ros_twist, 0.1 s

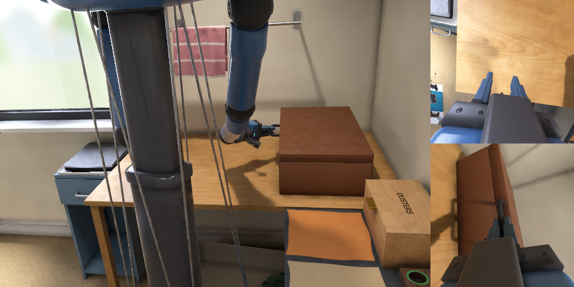R 616 -130 922, 77 -63 -14, 4 -18 98, 12. L 340 358 983, 20 4 -98, 20 -98 1, 41. Base. Camera -895 -507 1516, 85 37 -38, 37 -93 -8

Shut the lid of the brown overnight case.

right_twist: {linear: {x: 0.000, y: 0.000, z: -0.012}, angular: {x: 0.00, y: 0.00, z: 0.00}}
right_gripper: {position: 0.010}
left_twist: {linear: {x: 0.000, y: 0.000, z: 0.000}, angular: {x: 0.00, y: 0.00, z: 0.00}}
left_gripper: {position: 0.041}
cmd_vel: {linear: {x: 0.000, y: 0.000}, angular: {z: 0.00}}
